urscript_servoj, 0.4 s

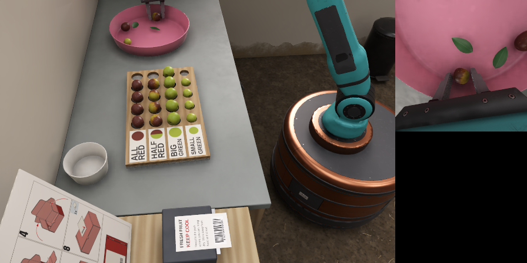R joints 21 28 76 0 76 55, 868 -312 29, 0 0 -100, 97 24 0, 44. Camera 703 902 721, -1 -64 -77, -100 1 0
servoj([0.3697, 0.4874, 1.3233, 0.0022, 1.3275, 0.9545])
rq_move(153)

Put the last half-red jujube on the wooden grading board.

servoj([0.3696, 0.4876, 1.3236, 0.0029, 1.3286, 0.9544])
rq_move(167)
